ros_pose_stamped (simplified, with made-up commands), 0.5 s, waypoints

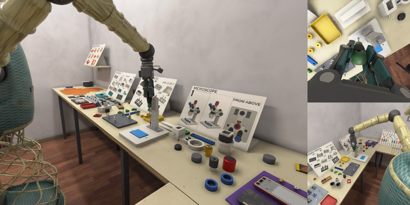R 804 -282 213, 3 -11 -99, -55 -83 7, 30. Base. Camera 461 -1110 393, 40 88 -25, 91 -41 2
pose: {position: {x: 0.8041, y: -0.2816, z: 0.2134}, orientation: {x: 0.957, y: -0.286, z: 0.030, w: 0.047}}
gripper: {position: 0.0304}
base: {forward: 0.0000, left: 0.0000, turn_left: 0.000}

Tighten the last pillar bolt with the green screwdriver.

pose: {position: {x: 0.8034, y: -0.2808, z: 0.2061}, orientation: {x: 0.927, y: -0.370, z: 0.035, w: 0.047}}
gripper: {position: 0.0182}
